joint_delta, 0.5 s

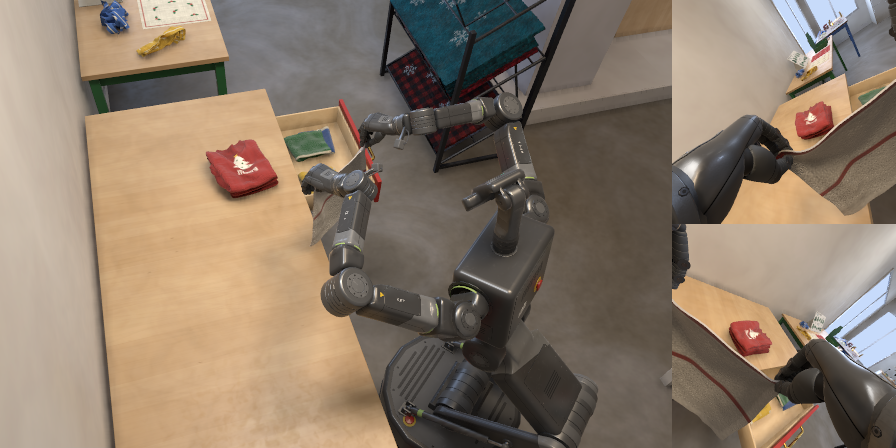R joints 130 43 -93 106 69 -70 61, 582 -138 1077, 31 4 -95, 94 12 31, 0, tips 14 41 125, 20 52 126, 4 50 125, -12 46 120, -27 49 110. L joints 136 37 -102 105 69 -64 67, 590 101 1077, 34 -5 -94, -93 14 -34, 0, tips 16 -44 122, 22 -57 125, 4 -52 124, -12 -50 122, -28 -53 109. Torso joints 174. Base. Camera -61 1062 2383, 32 -53 -78, -82 -57 6

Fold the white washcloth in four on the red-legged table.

R500499500499500500500500t503525490i499485493m501494497r500500500l500501500 L499500500499500501500500t501486494i499513495m500502499r500500500l500500500
